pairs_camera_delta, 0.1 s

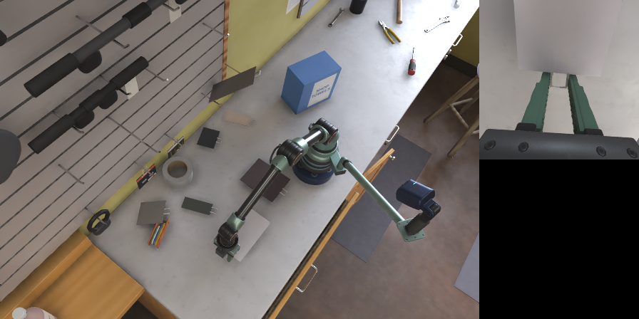R -49 340 1432, -6 52 85, 80 54 -27, 25. Camera 1448, 6 -51 -86

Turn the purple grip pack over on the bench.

position x=+18 y=+33 z=-19 rotation rx=+1.2 ry=-11.3 rz=-18.8 grip=-25
